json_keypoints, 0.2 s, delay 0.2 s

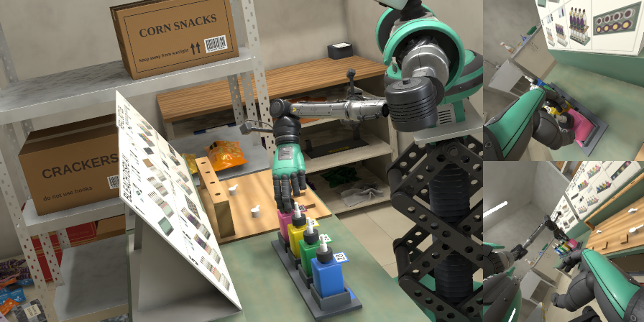R 197 -5 183, -59 80 -1, 80 59 -1, 51, tips 15 14 124, 24 80 126, 6 80 125, -10 40 66, -21 39 60. L 401 446 129, -1 0 -100, -1 -100 0, 45, tips 15 -17 124, 24 -77 126, 6 -78 126, -10 -40 66, -21 -39 59. Base. Camera 200 1676 707, 22 -91 -34, -97 -17 -17
{"right": {"points": [268.4, -102.0, 184.8, 168.6, -26.5, 183.4, 225.8, 15.7, 183.0], "thumb": [15.1, 13.8, 124.5], "index": [23.7, 79.8, 125.6], "middle": [6.4, 80.0, 125.4], "ring": [-9.7, 39.9, 66.1], "little": [-21.5, 38.9, 59.6]}, "left": {"points": [401.7, 446.0, 248.8, 400.5, 413.7, 128.7, 401.2, 479.0, 128.9], "thumb": [15.0, -16.8, 124.3], "index": [23.7, -76.6, 125.6], "middle": [6.4, -77.6, 125.8], "ring": [-9.9, -40.0, 66.2], "little": [-21.1, -39.5, 59.3]}, "base": [0.0, 0.0, 0.000]}

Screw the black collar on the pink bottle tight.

{"right": {"points": [268.4, -102.1, 184.9, 168.7, -26.5, 183.5, 225.8, 15.6, 183.1], "thumb": [15.4, 13.4, 124.5], "index": [23.7, 80.0, 125.6], "middle": [5.9, 79.4, 125.4], "ring": [-9.7, 40.0, 66.1], "little": [-21.4, 39.2, 59.8]}, "left": {"points": [401.6, 446.2, 249.6, 401.0, 420.4, 129.7, 400.2, 470.5, 129.5], "thumb": [15.1, -24.0, 124.4], "index": [23.7, -66.7, 125.6], "middle": [6.4, -67.7, 125.8], "ring": [-9.9, -40.0, 65.7], "little": [-20.8, -39.5, 59.4]}, "base": [0.1, -0.2, 0.000]}
